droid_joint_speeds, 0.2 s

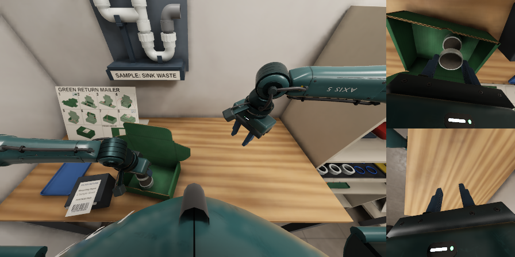R joints 108 47 -104 120 -85 79 -53, 401 -158 253, 10 5 -99, 82 56 10, 40. L joints 84 58 -113 131 56 -67 70, 350 205 97, 21 -4 -98, 20 98 1, 55. Torso joints 434. Base. Head 0 45. Camera 110 0 584, 71 0 -71, 1 -100 0

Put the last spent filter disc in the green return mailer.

[0.00, 0.01, 0.00, 0.01, 0.00, 0.00, 0.00, 0.64, -0.34, -0.10, -0.10, -0.19, -0.40, 0.18, 0.15, 0.54, 0.000, 0.000, 0.000, 0.00, 0.00, 0.00]
